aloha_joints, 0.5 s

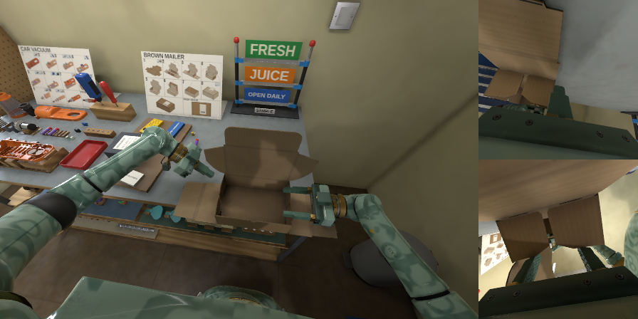R joints 14 33 -22 96 137 -79 115, 404 -104 859, 3 99 -13, -100 3 1, 70. L joints 43 41 -43 86 120 -86 134, 490 166 831, -3 -72 -69, 100 -4 0, 0. Torso joints 304. Base. Head 8 50. Camera 155 11 1336, 64 9 -77, 14 -99 0
[0.754, 0.718, -0.754, 1.507, 2.087, -1.493, 2.335, 0.00, 0.246, 0.569, -0.382, 1.670, 2.391, -1.383, 1.999, 0.64, 0.304, 0.000, 0.000, 0.000, 0.140, 0.874]

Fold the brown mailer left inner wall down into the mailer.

[0.702, 0.789, -0.704, 1.639, 2.096, -1.547, 2.234, 0.36, 0.247, 0.565, -0.386, 1.658, 2.387, -1.387, 1.995, 0.64, 0.305, 0.000, 0.000, 0.000, 0.141, 0.874]
